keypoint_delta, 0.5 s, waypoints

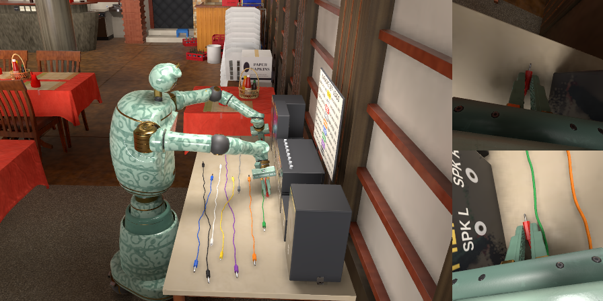R 198 995 1618, 15 84 -52, -98 20 5, 11. L 225 995 2254, 19 85 49, 98 -20 -4, 11. Base. Camera 1013, 0 43 90, 100 0 0

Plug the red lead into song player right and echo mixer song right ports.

R458444508515505519537499507 L452458459512503481534498490 B500500500
